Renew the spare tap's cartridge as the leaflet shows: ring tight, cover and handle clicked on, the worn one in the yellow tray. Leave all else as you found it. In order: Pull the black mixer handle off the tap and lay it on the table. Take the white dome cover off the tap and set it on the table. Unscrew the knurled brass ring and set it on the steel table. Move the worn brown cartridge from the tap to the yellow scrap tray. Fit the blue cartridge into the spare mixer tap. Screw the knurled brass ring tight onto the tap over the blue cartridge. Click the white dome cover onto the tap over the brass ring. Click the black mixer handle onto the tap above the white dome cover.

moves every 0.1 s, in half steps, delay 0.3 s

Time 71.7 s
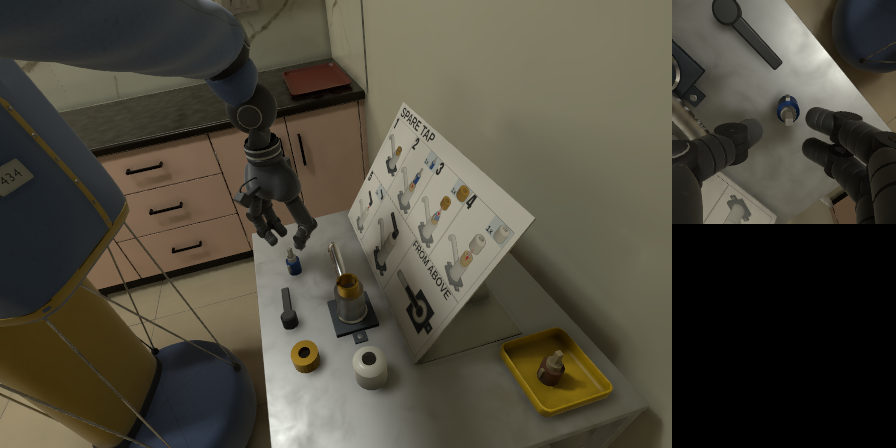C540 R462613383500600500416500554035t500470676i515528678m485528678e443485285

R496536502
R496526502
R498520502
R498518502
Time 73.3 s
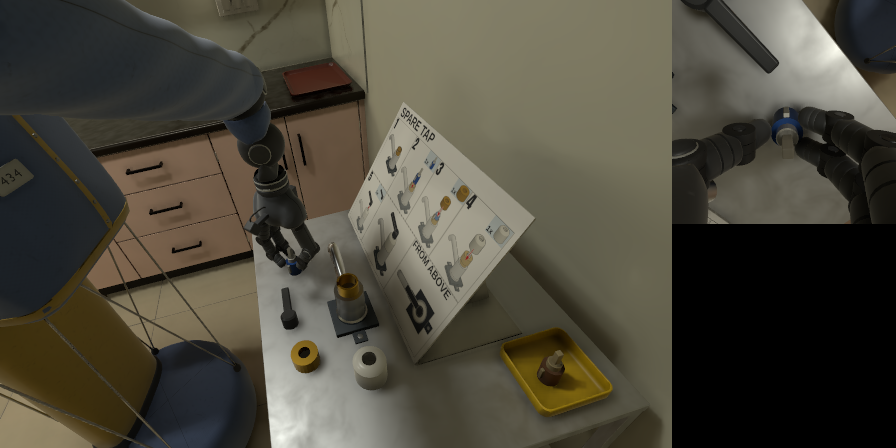C540 R462629384500600500416500554021t500478677i515521678m485521678e449495288

Rt500513495i500493497m500491497
R498496502t500510496i500494497m500493497
R498486502t500510497i500493498m500492498
R498472502i500492497m500492497
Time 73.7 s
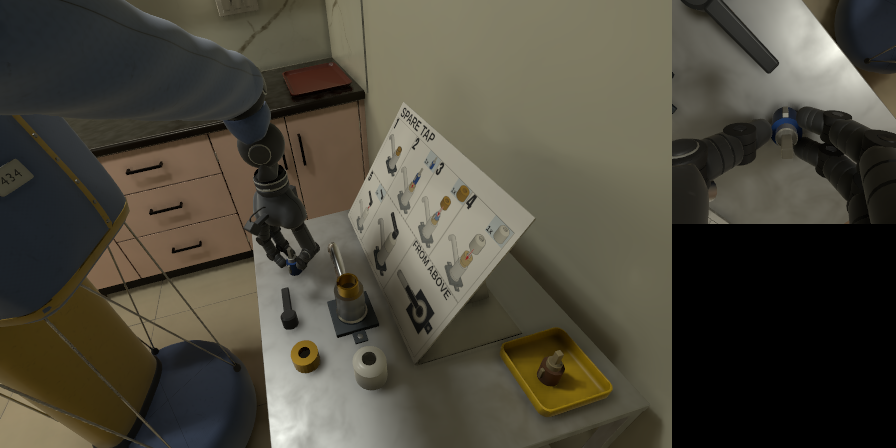C540 R462629384500600500416500554019t500478676i515520678m485520678e449495288

R498450502500504500500
R498432502498510500500m500491497e479460491
R498414502498524500500t500510496e473450490
R502404500500536500500t500511496i500491497m500491497e467450484
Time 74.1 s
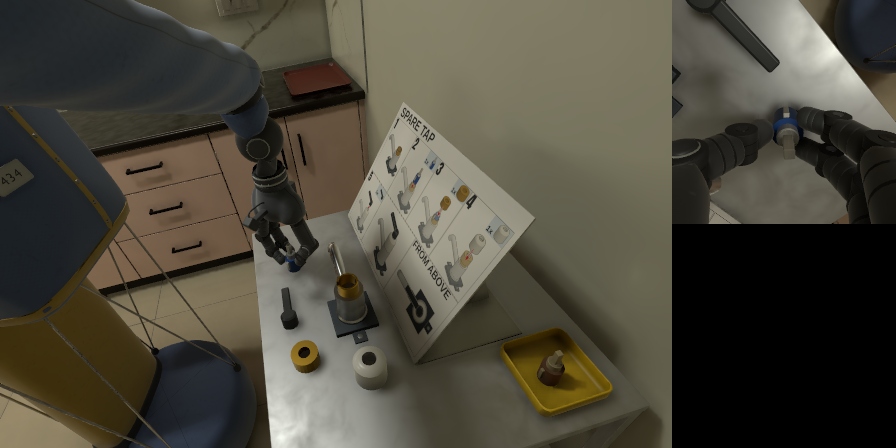C540 R462625384500600500416500554018t500479676i515520678m485520678e448494287

R517412483500540500500t500513495i500490497m500490496
R534428464500542500500m500489496
R552454444498542502500
R564474434498542502500
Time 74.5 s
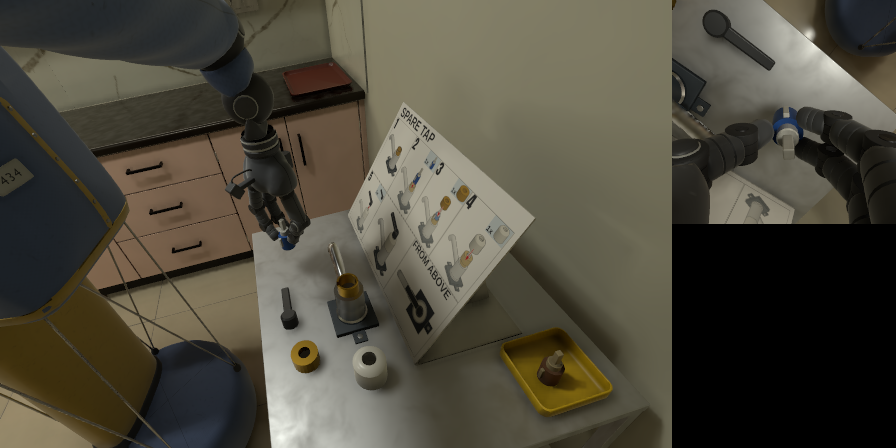C540 R462607383501600500428500570018t500479676i515520678m485519678e442484285

R569488427498542500500e481510455
R567490427498540498500e481510459
R564488432498538498500e484510463
R560492436498538498500e490516469
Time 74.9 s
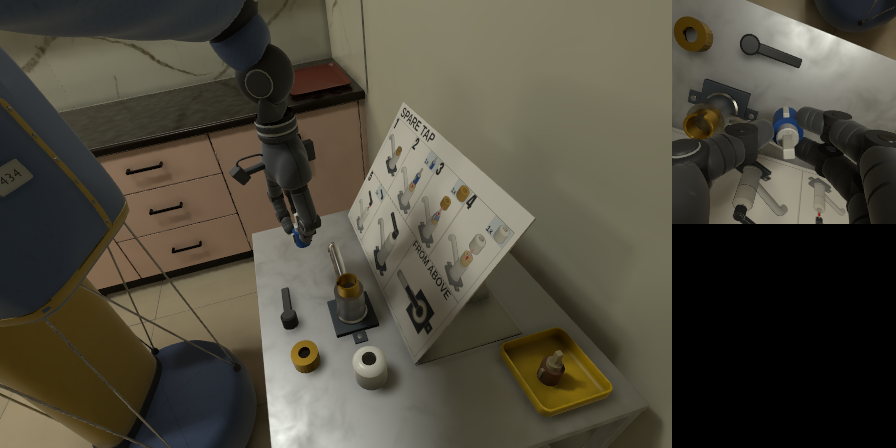C540 R474599371499600500453499588018t500479676i515520678m485519678e436482275

R549502449498528498500e497518478
R534514464498516500500e503520488
R517522481500508498500e506520494
R506522496
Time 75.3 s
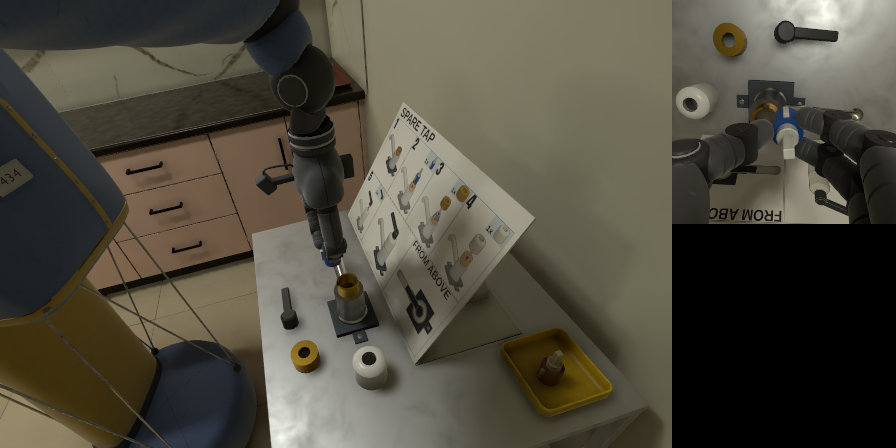C540 R488598356500600500479500598018t500479676i515520678m485519678e433483267

R498512500
R496502502
hold
hold
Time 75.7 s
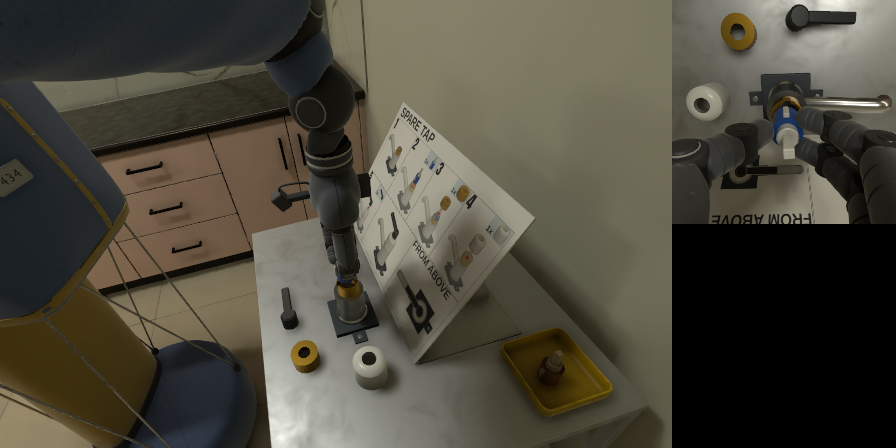C540 R492602352500600500485500599018t500479676i515520678m485519678e433487265

hold
R498500504498502500500
R498502506498504500500
R498504504500504500500
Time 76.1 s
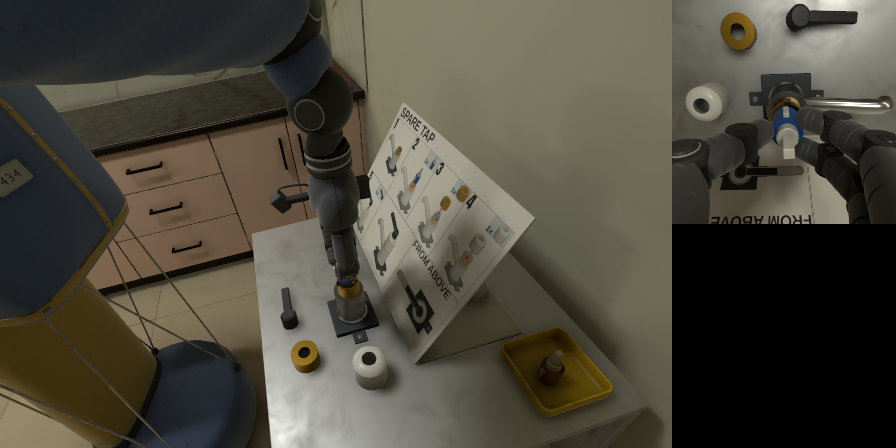C540 R492603352500600500484500599018t500479676i515520678m485519678e433487265

R498504502
R496506502
R496506502
R498508502
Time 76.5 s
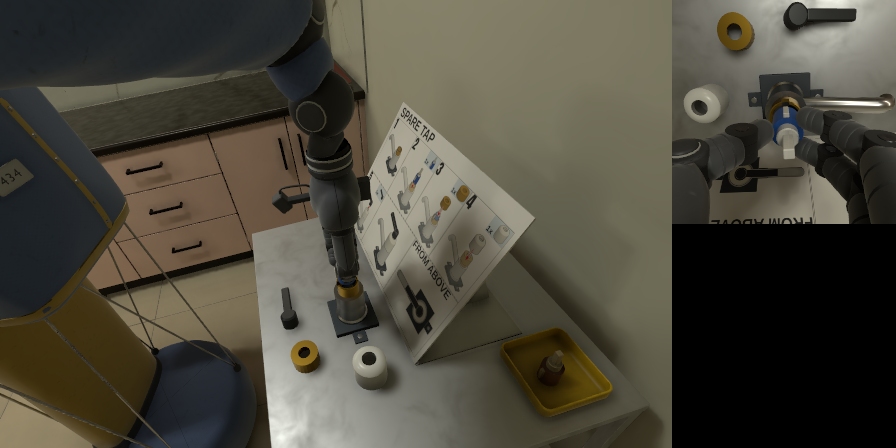C540 R492604352500600500487500599018t500479676i515520678m485519678e434488266

R498506502
R498506502
R498506502
R498508502
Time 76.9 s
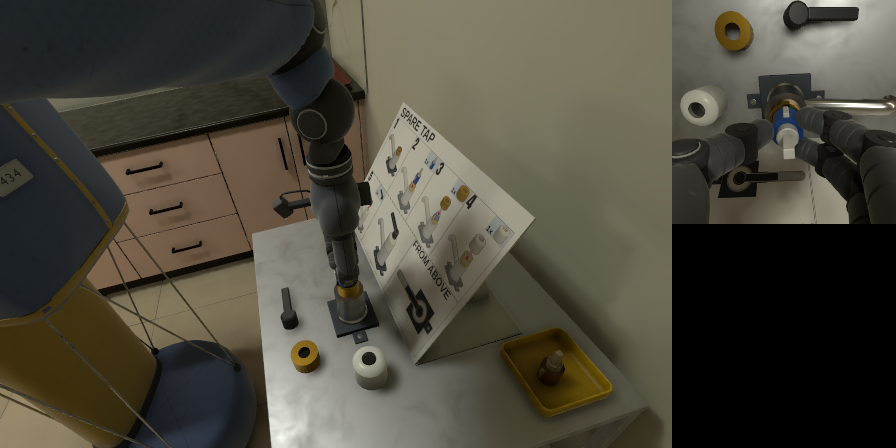C540 R492606352500600500487500599018t500479676i515520678m485519678e434489265

R498508502
R496508502
R496506502
R498502502
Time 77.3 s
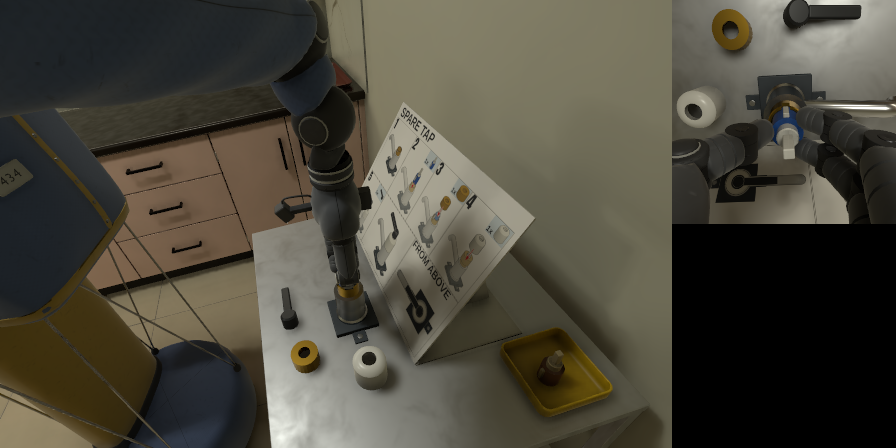C540 R492608352500600500487500599018t500479676i515520678m485519678e435490265

hold
hold
hold
Rt500507498i500495499m500495499
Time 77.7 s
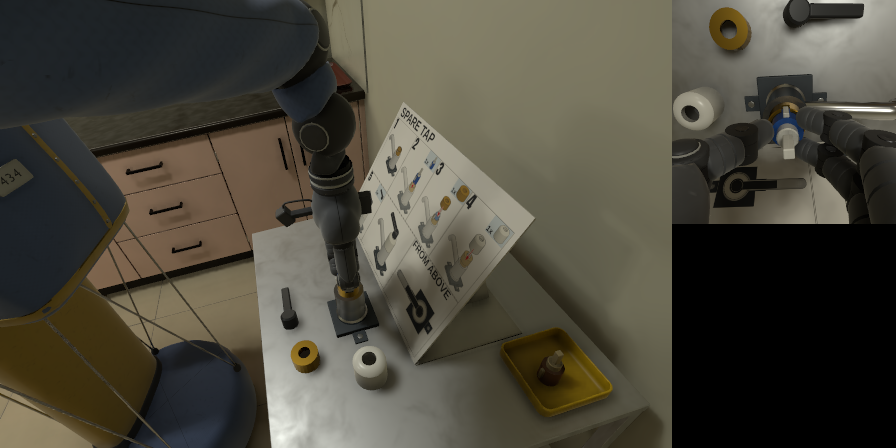C540 R492610352500600500487500599018t500479676i515520678m485519678e435491265

Rt500499500i500499500m500499500
R498496502t500498500i500501500m500501500
R498492502t500497500i500503500m500503500
R498476502t500497500i500504500m500504500
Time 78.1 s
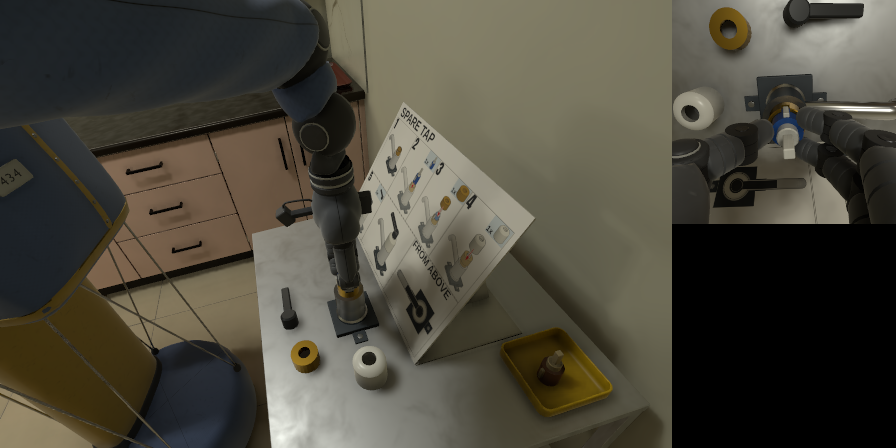C540 R492609352500600500487500599018t500479676i515520678m485520678e435491265

R496456502500498500500t500493500i500509500m500509500e488476501
R496436502500488500500t500485500i500516500m500516500
R494428500500474500500t500486500
R483444485500464500500
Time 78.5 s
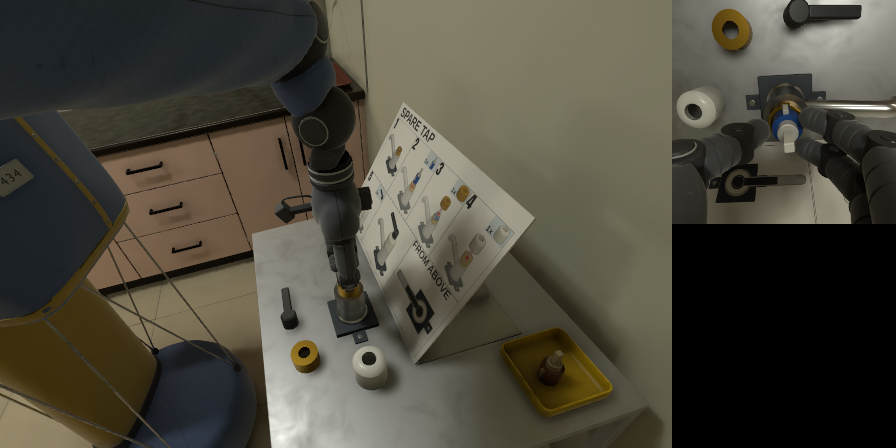C540 R492607352500600500487500599025t500475677i515523678m485523678e435490265

R468468466498460502500
R455494455500458502500e463492456
R451510453500456500500
R451520451500456500500
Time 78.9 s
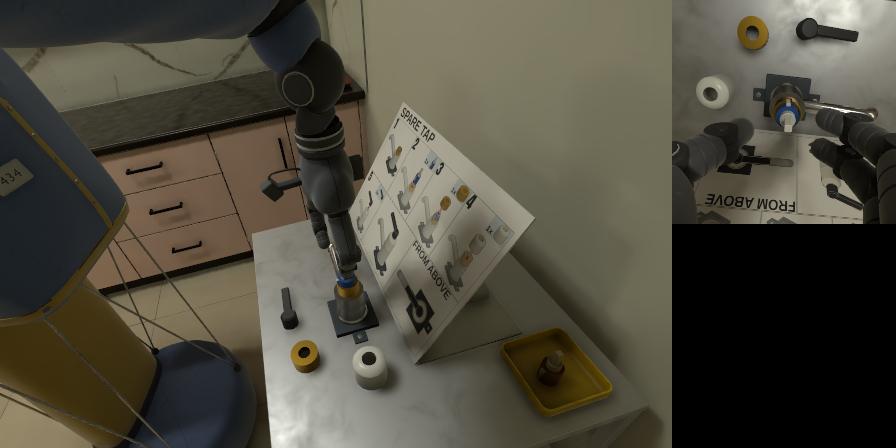C540 R489595350500600500467500594054t500461677i515538678m485537678e430483264

R453524453500458500500
R455532455500458502500
R457542461498456502500
R468554474498456500500e490526475
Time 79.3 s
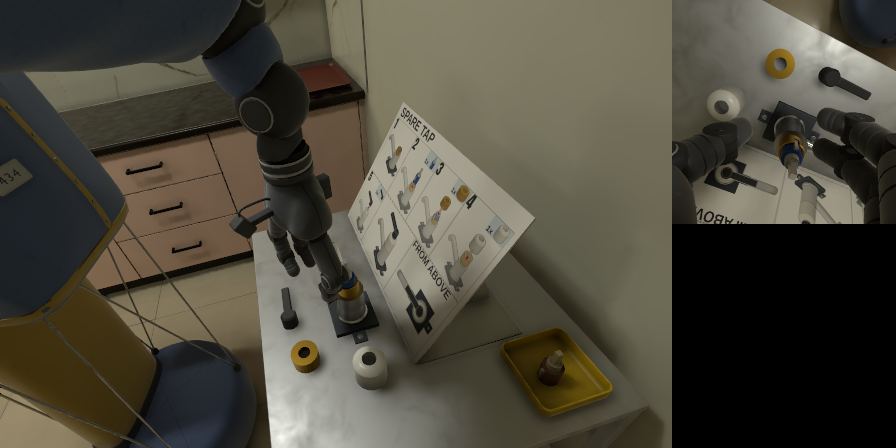C540 R480597339501600500439500579055t500460677i515539678m485538678e422482254

R481562485500458500500e501528486
R490566495500458500500e512532493
R496564498500460500500e518534497
R498554502500468500500e518530499
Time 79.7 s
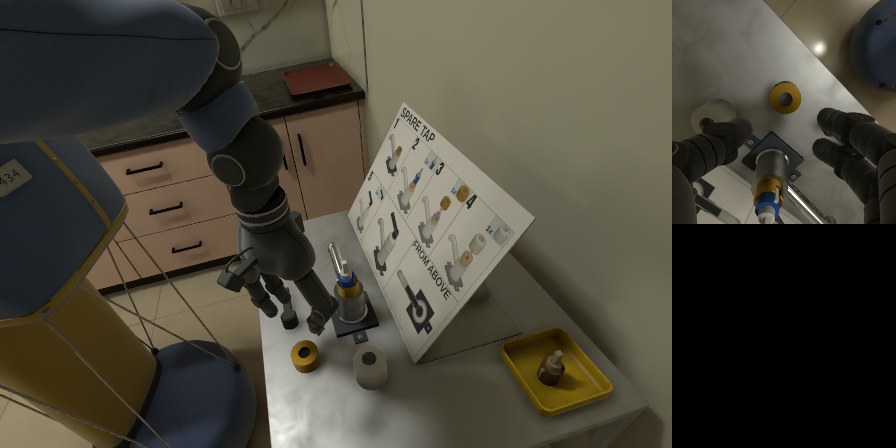C540 R472608332500600500417500555056t500460677i515539678m485538678e417487246

R498540502500476500500e512524497
R496520502500486500500e506516498
Re500508494
R498496502
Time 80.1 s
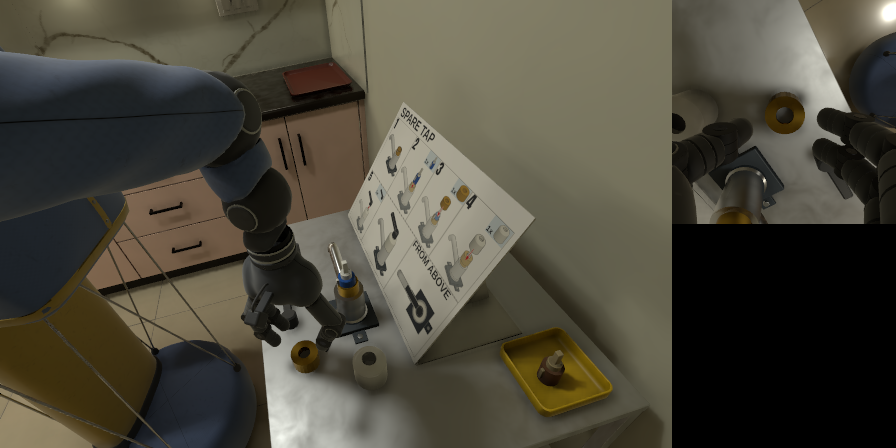C540 R472621331500600500405500531056t500460677i515539678m485538678e420493246

hold
hold
hold
R500516500
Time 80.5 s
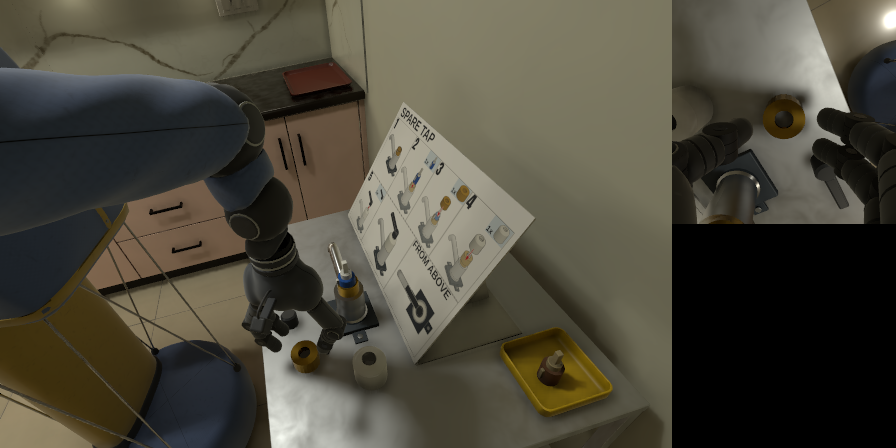C540 R472623331500600500404500527056t500460677i515539678m485538678e421494246

R500534500500500498500
R500536500
R498526502
R498520502
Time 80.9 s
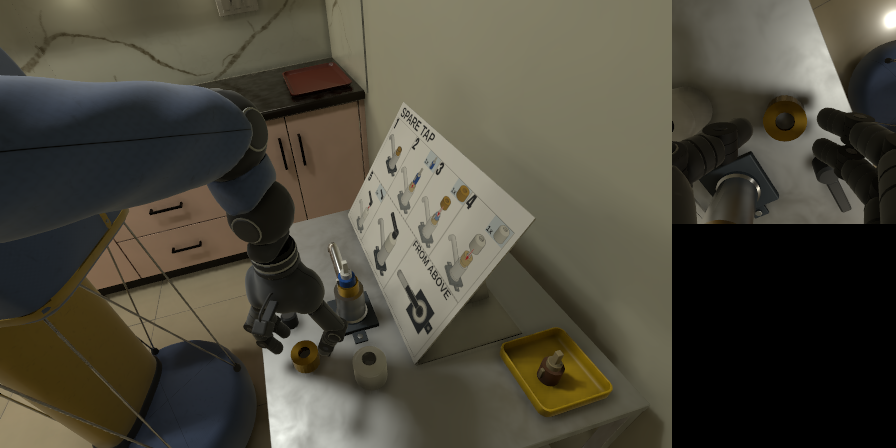C540 R472625331500600500404500527056t500460677i515539678m485538678e422495246

R496518502e504510498
R498510502
hold
hold
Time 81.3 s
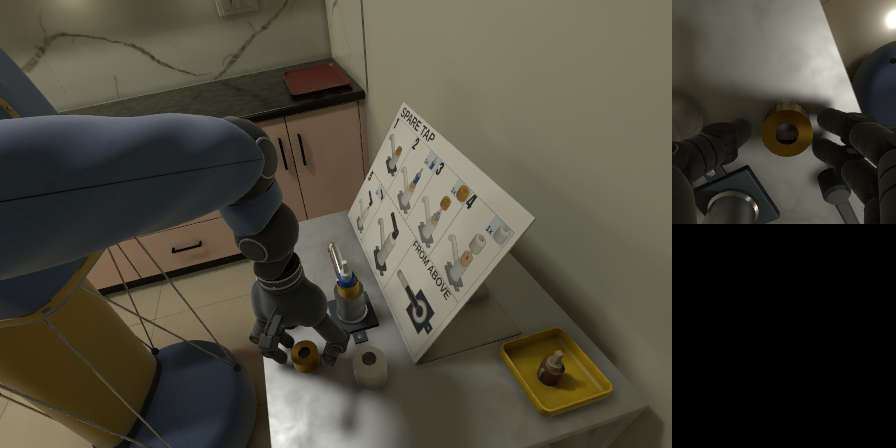C540 R472632331500600500404500527056t500460677i515539678m485538678e424499246

hold
Rt500505500i500494500m500494500
hold
Rt500505500m500494500
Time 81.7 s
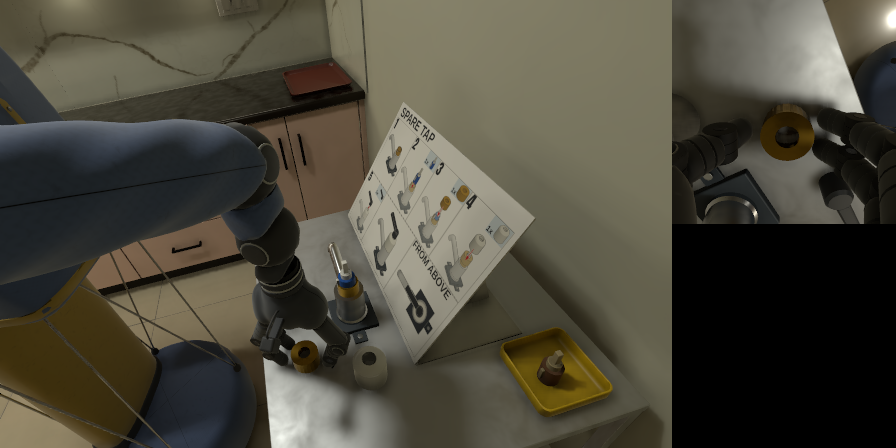C540 R472633331500600500404500527056t500460677i515539678m485538678e424500246

Rt500505500i500494500m500494500
Rt500505500i500494500m500494500
Rt500505500i500494500m500499500
Rt500501500i500494500
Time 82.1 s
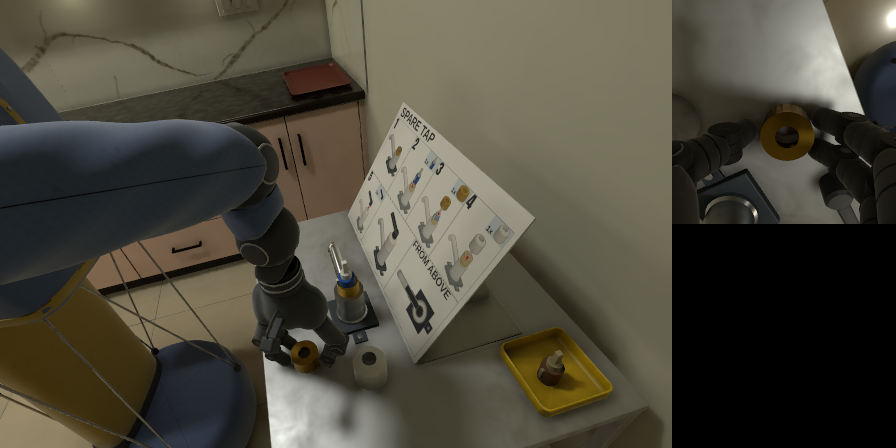C540 R472633331500600500404500527045t500465677i515533678m485532678e424500246

Rt500506498i500495498m500494498
Rt500513496i500491497m500488497
Ri500491497
R498486502t500513496i500490497
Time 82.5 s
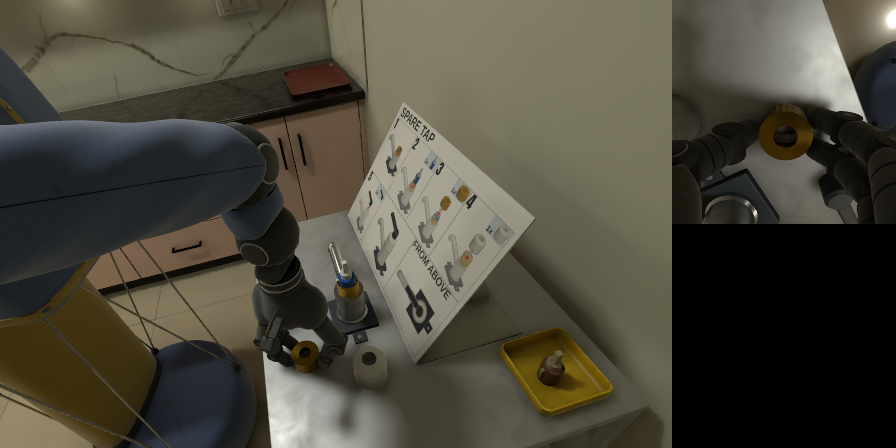C540 R472633331500600500404500527040t500468677i515529679m485531679e424500246

R498466502
R498444502500494500500
R496428502500484500500
R498420502500474500500t500515496i500489497m500489497e474458498
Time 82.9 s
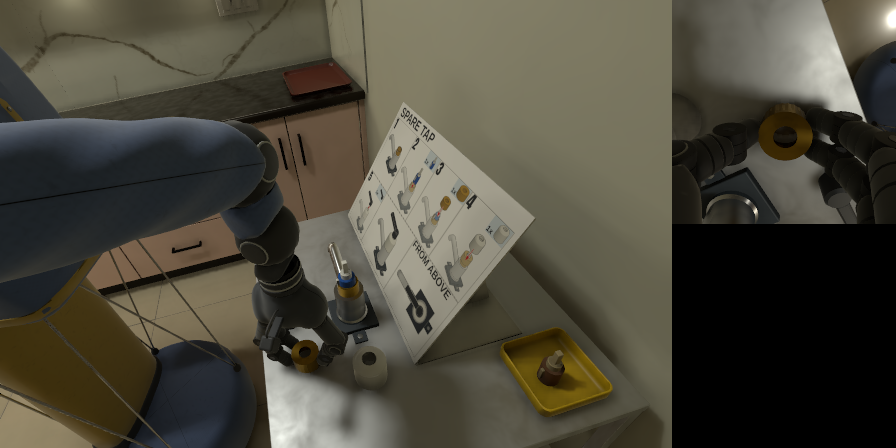C540 R472631331500600500404500527037t500469676i515528678m485529678e424499246

R500418502500468502500t500516495i500488496m500487496e474454502
R507422510500466502500t500518494i500486496m500486496e483458509
R516430523500464500500e495462520
R528440534500464500500
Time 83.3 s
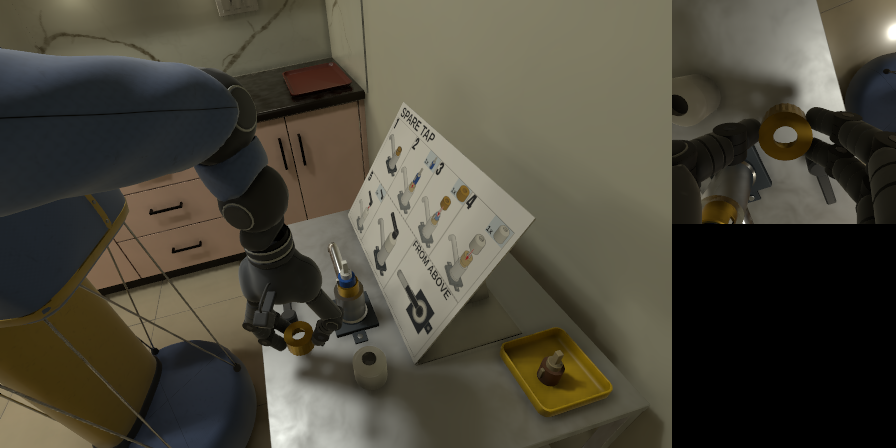C540 R472617331501600500401501514037t500469676i515528678m485529678e419492245

R537448546498464500500
R541454549498464500500
R542458553500464500500
R544460553502464500500
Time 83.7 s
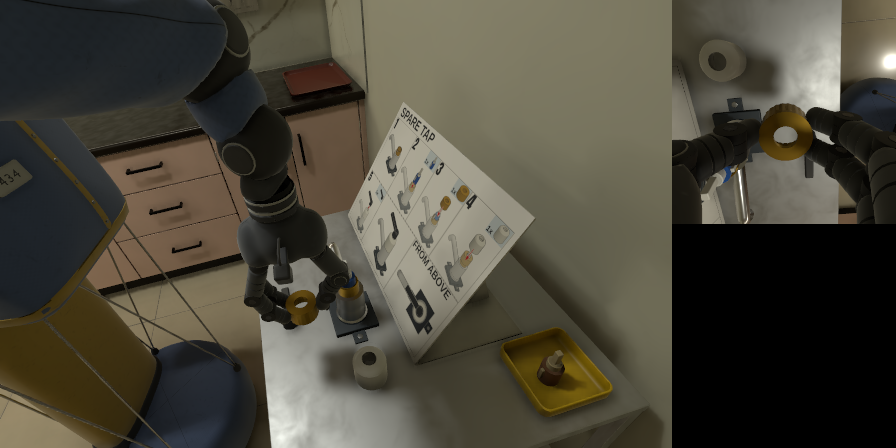C540 R477603336500600500401500487036t500470676i515528678m485529678e418483249

R545464551500466500500e528474556
R539482548500466500500e528482554
R529512538500468500500
R516536523500478498500
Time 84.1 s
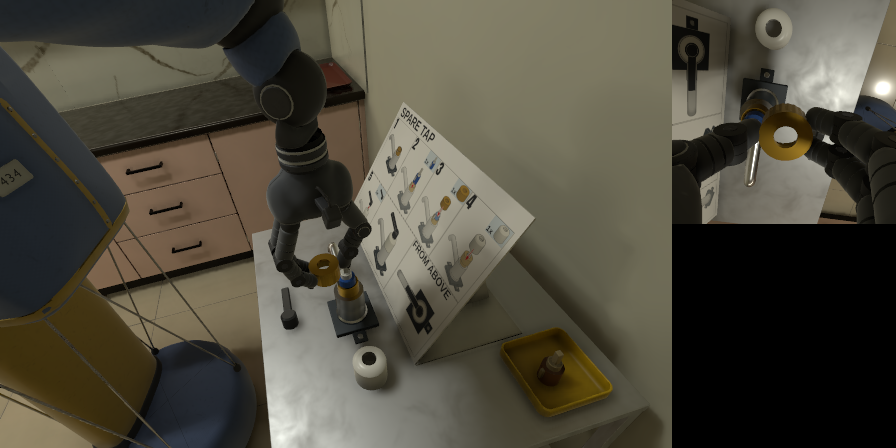C540 R486595346500600500408500462036t500470676i515528678m485529678e423477261

R507538510502490498500
R498528502
hold
hold
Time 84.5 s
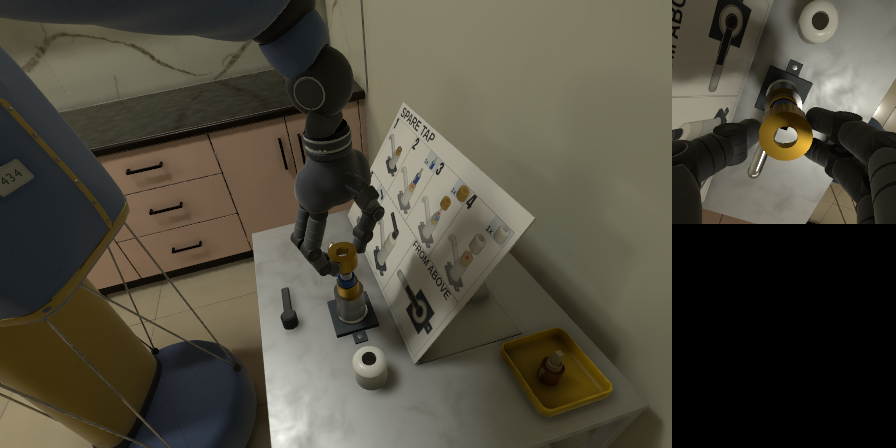C540 R492599353500600500417500444036t500470676i515528678m485529678e429476270

hold
hold
R500498502
R500500502
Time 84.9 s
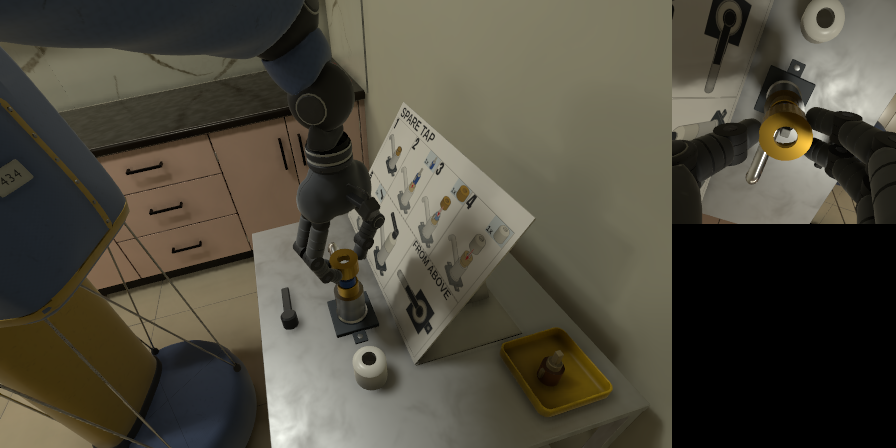C540 R492601353500600501417500444036t500470676i515528678m485529678e431478270

R498500502
R498504502
R498506502
R498508502
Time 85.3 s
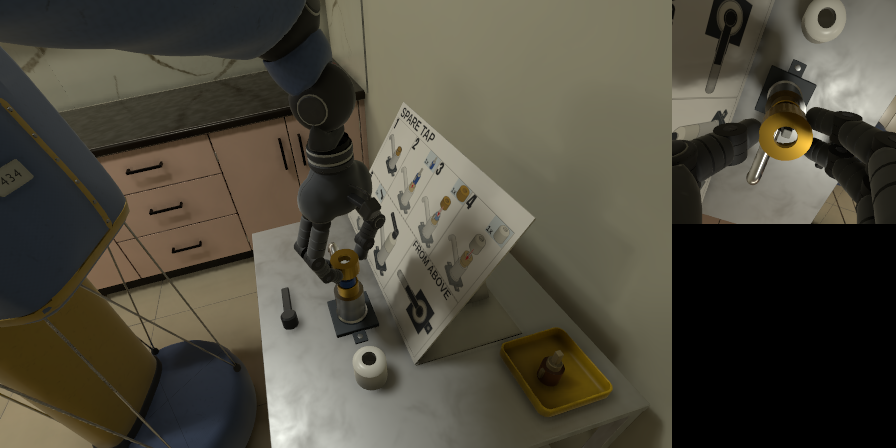C540 R492602353500600501417500444036t500470676i515528678m485529678e431478270

R498508502
R496508502
R496508502
R498508502
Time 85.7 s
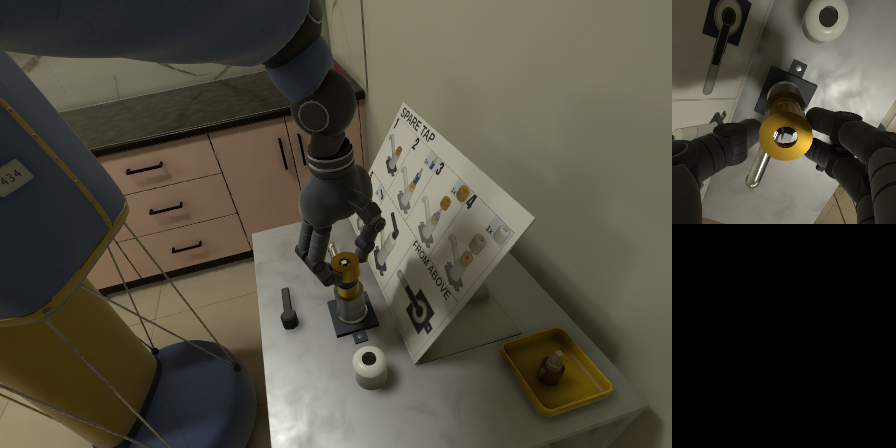C540 R492604353500600501417500444036t500470676i515528678m485529678e431479270

R498508502
R498508502
R498508502
R498508502e506504506
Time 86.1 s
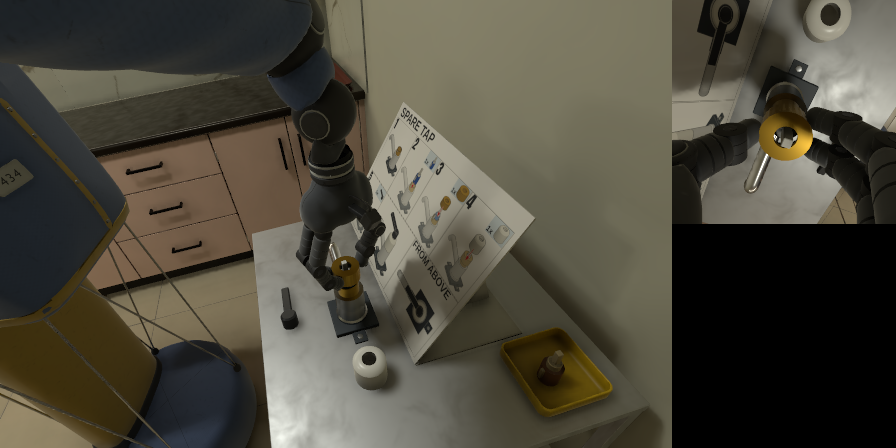C540 R492606353500600501417500444036t500470676i515528678m485529678e432481270

R496508502
R496508504
R498508502
hold
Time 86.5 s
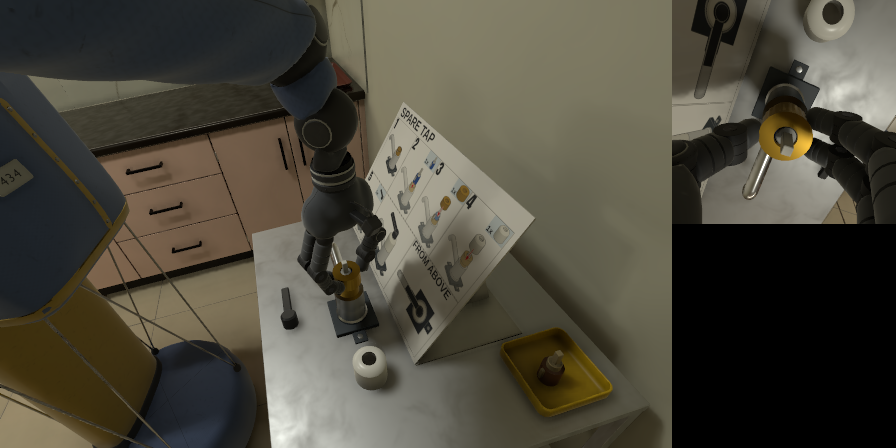C540 R492609353500600500417500444036t500470676i515528678m485529678e433482270

R498496502
hold
hold
hold
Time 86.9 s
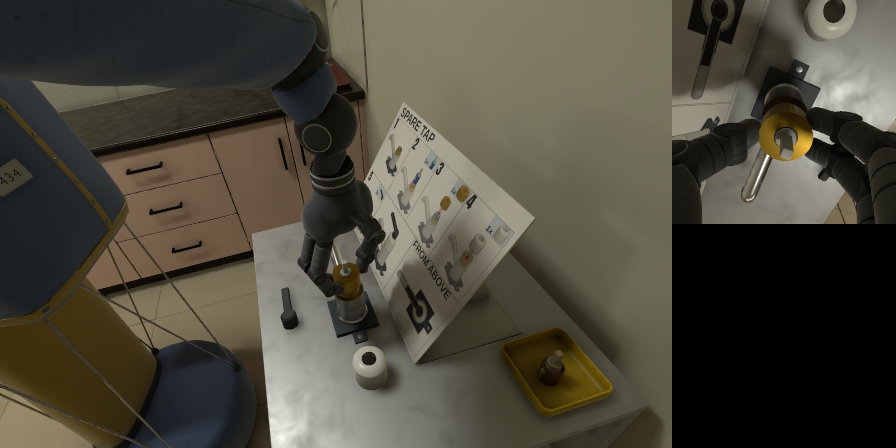C540 R492610353500600501417500444036t500470676i515528678m485529678e434482270

hold
hold
R498498502
R498500502500506500500
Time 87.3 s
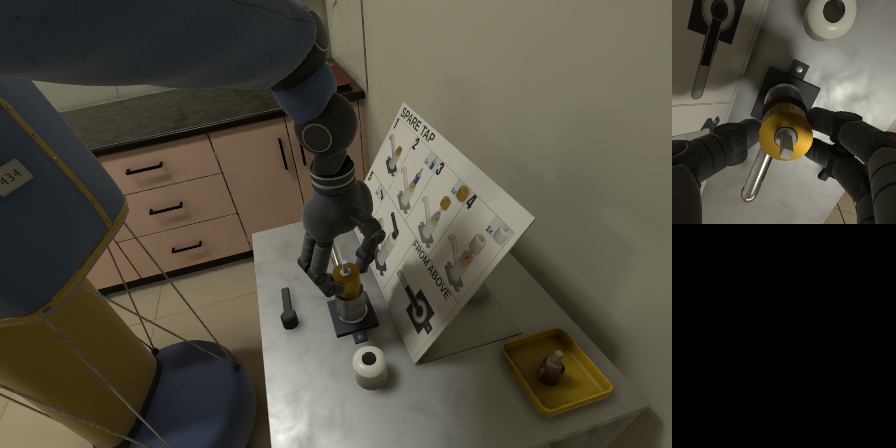C540 R492610353500600501417500444036t500470676i515528678m485529678e434482270

R498500502498542500500
R498500502498580500500
R498500502498598498500e507528488
R498500502500600498500
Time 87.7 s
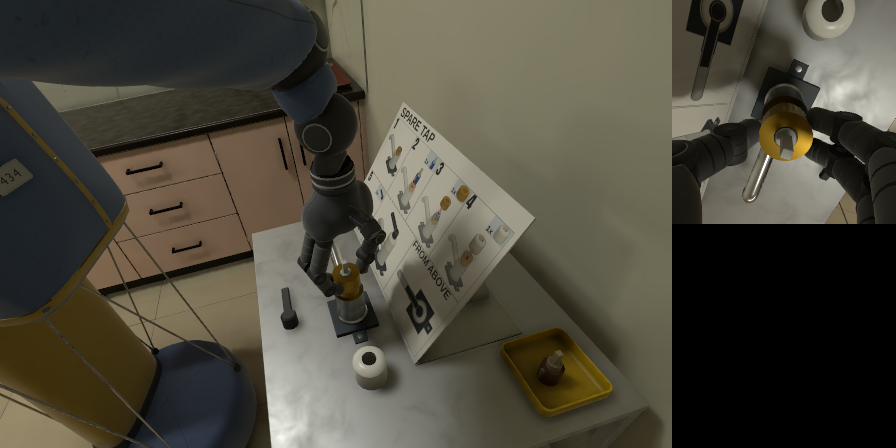C540 R492610353500600500414500448036t500470676i515528678m485529678e434482270

R498500502500602500500e507526489
R498500502500602500500
R498500502498600500500
R498500502498600500500e505524490
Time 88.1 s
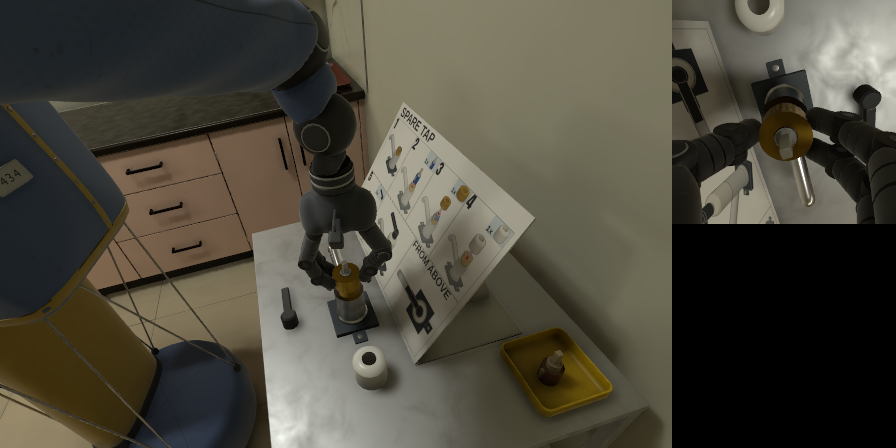C540 R492610353500600500401500516036t500470676i515528678m485529678e435487268

R498500502498598500500
R498498504498598500500
R498498504498596500500e505522492
R498500504498596498500
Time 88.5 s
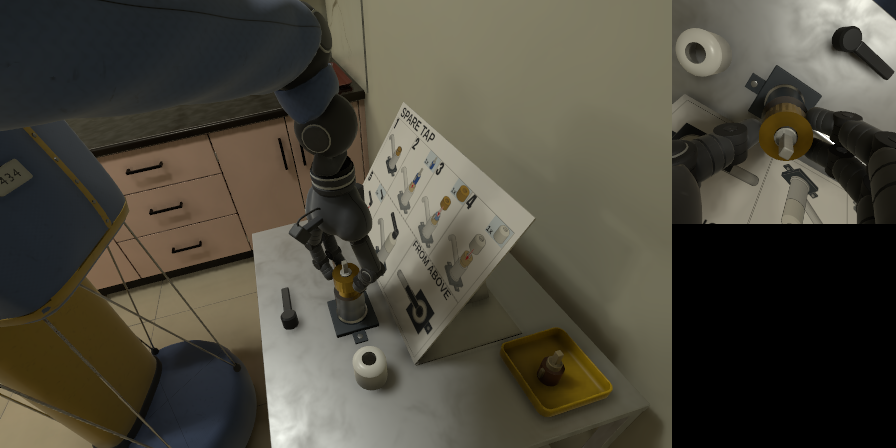C540 R492610353500600500437500578036t500470676i515528678m485529678e436492266

R498500504498598498500e506522494
R498498504500598500500
R500498502500598500500e506522496
R500500502498598500500
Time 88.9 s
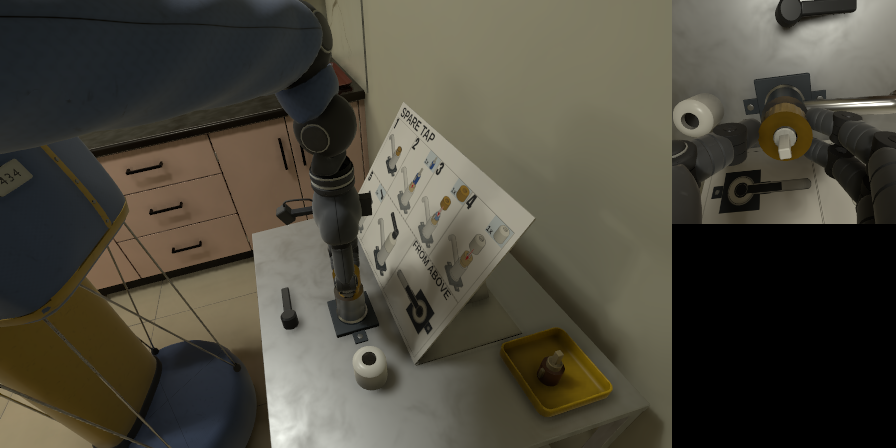C540 R492610353500600500503500600036t500469676i515528678m485528678e437496264

R500498504498598500500
R500498504498598500500e504520494
R500500502498596500500
R500498502498598498500e504518496
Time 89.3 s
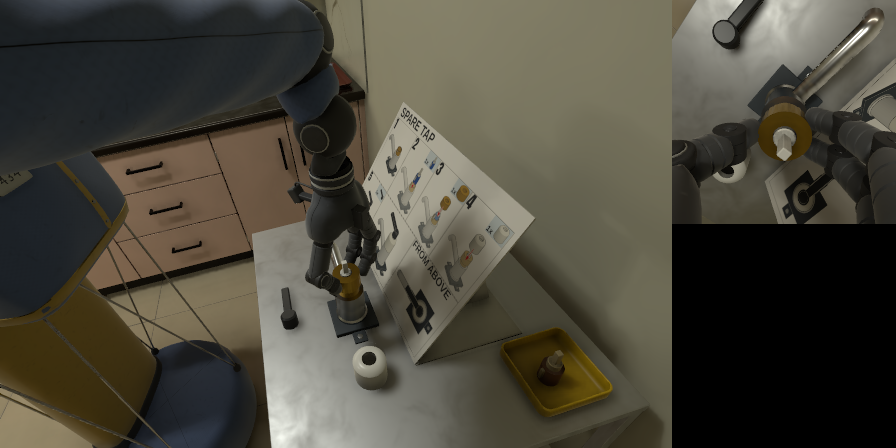C540 R491610353500600500568500573036t500469676i515527678m485528678e438499263

R500498502500582500500
R500498502500546500500
hold
hold
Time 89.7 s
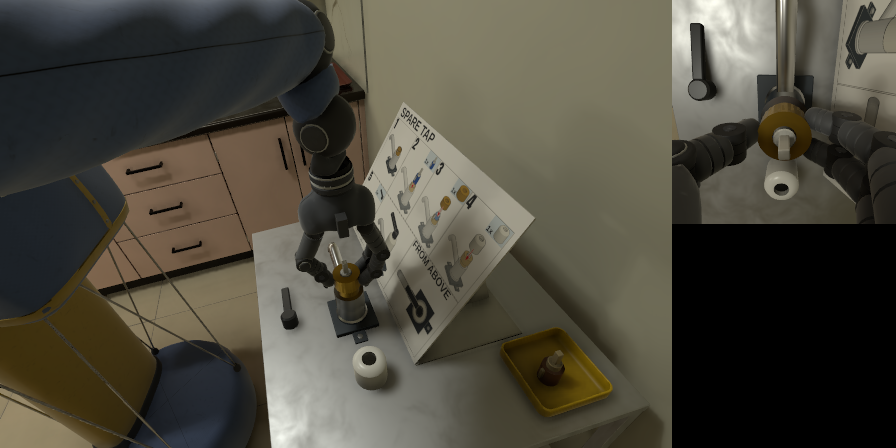C540 R491610353500600500599500512036t500469676i515527678m485528678e438503262

Rt500516495i500490497m500490497e498490502
R500496502t500507498i500496499m500496499e496480506
Rt500499500i500501500m500501500e497478508
R500498502500494500500t500498500i500502500m500502500e496482504
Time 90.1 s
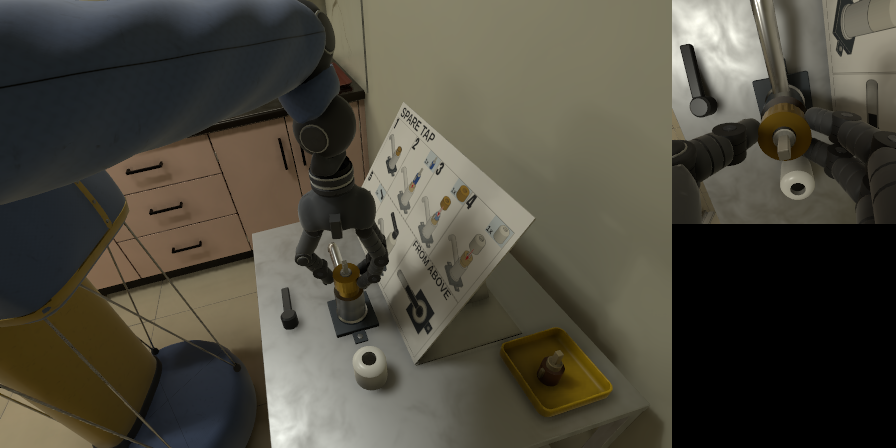C540 R492610353500600500600500500036t500469676i515527678m485528678e438504261

R498498502500462500500t500498500i500503500m500503500e498484506
R498498502500426500500t500498500i500503500m500503500
R498496502500406500500e496484504
R498496502500404500500
